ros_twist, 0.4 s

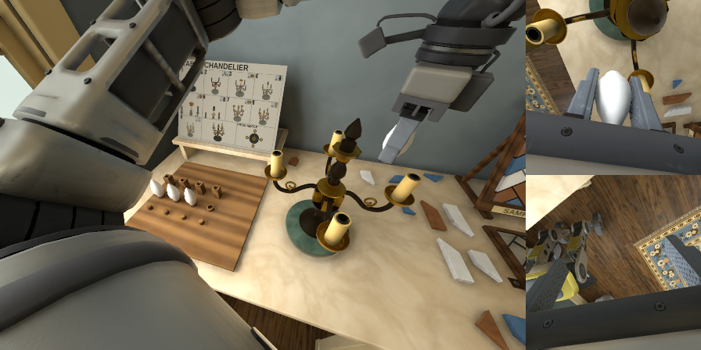R 250 -390 441, 0 0 -100, 0 -100 0, 110. L 418 20 347, 0 0 -100, 100 -9 0, 33. Base. Head 36 44. Camera 106 49 511, 58 43 -69, 59 -80 0

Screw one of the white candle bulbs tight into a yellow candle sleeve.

right_twist: {linear: {x: 0.000, y: 0.000, z: 0.000}, angular: {x: 0.00, y: 0.00, z: 0.00}}
right_gripper: {position: 0.110}
left_twist: {linear: {x: 0.139, y: -0.139, z: -0.027}, angular: {x: 0.01, y: 0.00, z: 0.36}}
left_gripper: {position: 0.027}
cmd_vel: {linear: {x: 0.000, y: 0.000}, angular: {z: 0.000}}
head: {pan: 0.00, tilt: 0.00}
